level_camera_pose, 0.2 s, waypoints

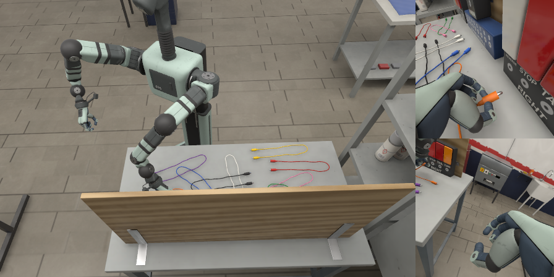R -624 1093 879, 41 91 -10, -25 0 -97, 10, tips 14 24 91, 15 55 92, 5 37 63, -9 34 56. L -231 1204 487, -14 81 -57, -97 -21 -6, 2, tips 14 -28 90, 16 -48 91, 5 -38 53, -9 -36 47. Base. Camera 1247, -2 81 59, 100 3 0
R344773470541591490475500403010t500500500i500500500m500500500r500500500 L442801372486581443403479494002t500500500i500500500m500500500r500500500 B500500500

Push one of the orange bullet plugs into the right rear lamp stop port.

Rt500499500m500500501 L442803370487581443403478492000t503482490i503517489
